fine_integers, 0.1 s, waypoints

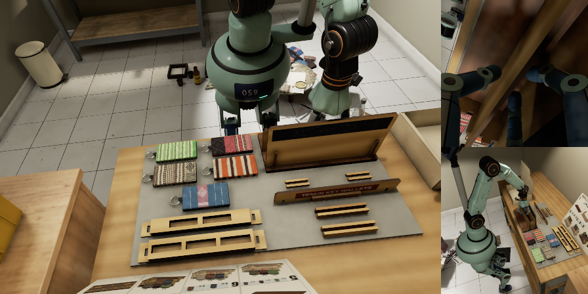R 388 119 92, 0 -1 -100, 100 0 0, 33, tips 0 -26 147, 20 12 147, -20 12 147. Base. Camera 845 -143 612, -65 -1 -76, 9 99 -8
38806,11882,9157,22153,22217,-64,3267,0,-2599,14668,2015,1192,14667,-2034,1197,14675,0,0,0

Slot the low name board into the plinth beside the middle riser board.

38816,11886,11251,22168,22170,-259,3550,0,-2544,14685,2252,1318,14698,-2245,1317,14701,-37,46,-1
